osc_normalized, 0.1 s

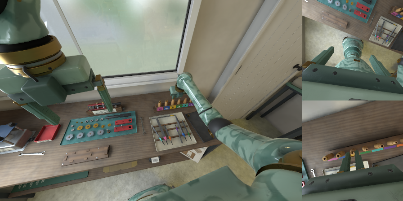R 605 -352 828, 33 -5 -94, -14 -99 0, 15. L 339 86 1156, 1 -1 -100, 0 -100 1, 110. Base. Camera 152 -24 1350, 65 -21 -73, -30 -95 0

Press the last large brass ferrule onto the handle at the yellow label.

[0.000, 0.000, 0.000, 0.000, 0.000, 0.000, 1.00, 0.000, 0.000, 0.000, 0.000, 0.000, 0.000, -1.00, 0.000, 0.000, 0.000]
